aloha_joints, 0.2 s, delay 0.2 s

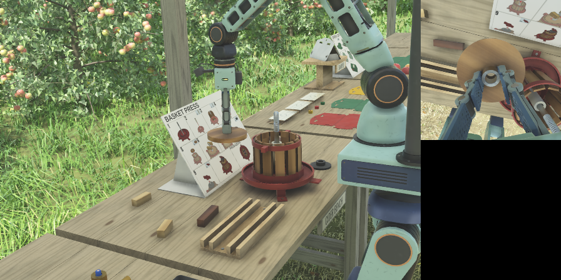R joints -24 24 -27 107 14 52 -38, 494 21 1052, 2 1 -100, 49 -87 0, 28. Torso joints 425. Base. Camera -276 1368 1509, 50 -81 -31, -86 -51 -6
[-0.427, 0.411, -0.474, 1.864, 0.245, 0.906, -0.672, 0.21, 0.425, 0.000, 0.000, 0.000]

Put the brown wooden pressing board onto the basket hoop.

[-0.364, 0.212, -0.576, 1.933, 0.139, 1.029, -0.646, 0.01, 0.425, 0.000, 0.000, 0.000]
